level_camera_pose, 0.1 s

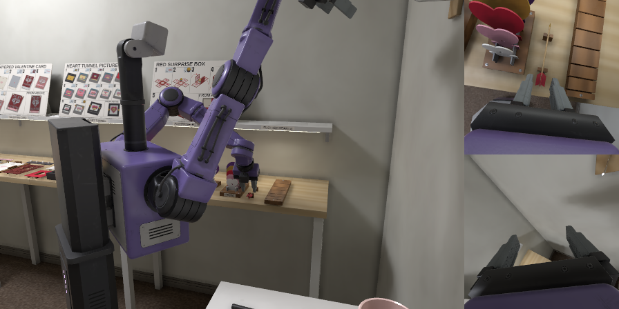R 292 -178 970, 80 44 41, 32 27 -91, 94. L 67 442 1271, 14 87 48, 96 0 -29, 36. Base. Camera 496, 0 23 97, 100 0 0
R573456492580544541532527409094 L517610568514587548596500471036 B500500500

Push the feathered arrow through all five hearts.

L517612568
